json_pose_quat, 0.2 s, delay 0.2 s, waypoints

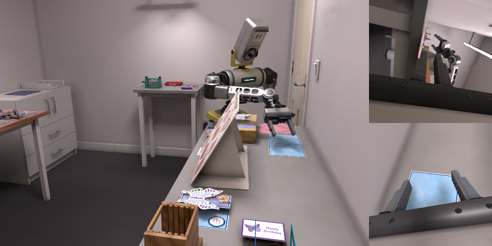R 689 -296 82, 75 -30 -60, -37 -93 0, 75. L 362 58 24, 83 -56 0, -1 0 100, 14. Base. Camera 1567 -1256 488, -84 46 -28, 48 87 -2
{"right": {"position": [0.689, -0.296, 0.082], "rotation": [0.084, 0.877, -0.168, 0.442], "gripper": 0.075}, "left": {"position": [0.362, 0.058, 0.024], "rotation": [0.625, 0.623, 0.332, 0.335], "gripper": 0.014}, "base": [0.000, 0.000, 0.000]}

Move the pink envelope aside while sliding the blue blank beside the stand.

{"right": {"position": [0.725, -0.323, 0.050], "rotation": [0.145, 0.845, -0.291, 0.424]}, "left": {"position": [0.363, 0.057, 0.024], "rotation": [0.625, 0.623, 0.329, 0.336], "gripper": 0.005}, "base": [0.000, 0.000, -0.001]}
